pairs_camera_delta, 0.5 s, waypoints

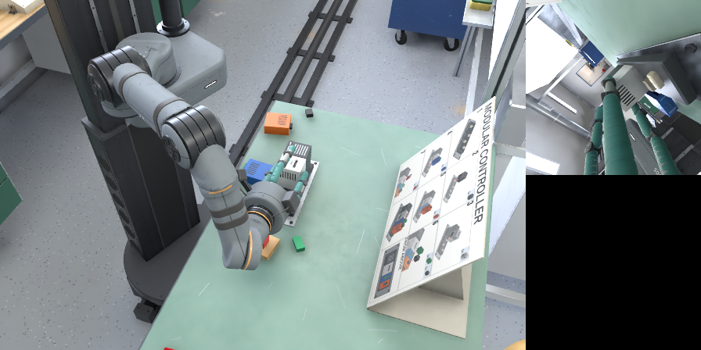R 64 -22 1168, 35 -55 76, -4 80 60, 67. Camera 934, -3 -68 -74

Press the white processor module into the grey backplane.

position x=+0 y=-2 z=+0 rotation rx=-0.1 ry=-0.2 rz=-0.1 grip=+16
